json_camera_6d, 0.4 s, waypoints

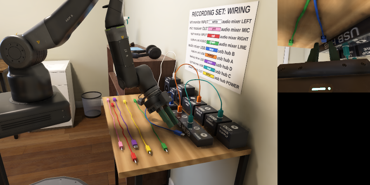R 129 116 729, 54 82 -19, 64 -25 72, 24. Base. Camera 1153, 0 -94 -34
{"arm": {"position": [0.129, 0.116, 0.729], "rotation": [-0.548, 0.510, 0.664, 0.643, -0.251, 0.724], "gripper": 0.024}, "base": [0.000, 0.000, 0.000]}

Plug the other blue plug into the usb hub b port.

{"arm": {"position": [0.144, 0.138, 0.725], "rotation": [-0.547, 0.510, 0.664, 0.643, -0.252, 0.723], "gripper": 0.024}, "base": [0.000, 0.000, 0.000]}
